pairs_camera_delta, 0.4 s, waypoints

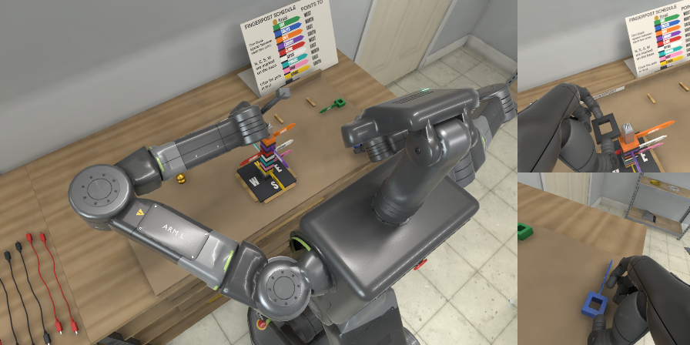R 381 -97 1205, -26 19 95, 81 -49 32, 25, tips 16 19 106, 17 75 108, 6 43 74, -10 40 66, -21 39 59. L 0 -126 902, 35 27 89, 57 70 -44, 17, tips 17 -24 107, 17 -68 108, 6 -45 63, -10 -43 56, -22 -42 51. Base. Camera 1004, 1 -53 -85

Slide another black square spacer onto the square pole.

R: position x=-2 y=+12 z=+19 rotation rx=+0.3 ry=+0.5 rz=+0.4 grip=-1 thumb thumb_x=+1 thumb_y=-1 thumb_z=+0 index index_x=-1 index_y=+0 index_z=+0 middle middle_x=+0 middle_y=+0 middle_z=+0 ring ring_x=+0 ring_y=+0 ring_z=+0 little little_x=+0 little_y=+0 little_z=+0 | L: position x=+26 y=-13 z=+13 rotation rx=-0.5 ry=-0.3 rz=-1.3 grip=-15 thumb thumb_x=+0 thumb_y=-5 thumb_z=-2 index index_x=+1 index_y=+6 index_z=-2 middle middle_x=+0 middle_y=+0 middle_z=+0 ring ring_x=-1 ring_y=+0 ring_z=+0 little little_x=+1 little_y=+1 little_z=+1
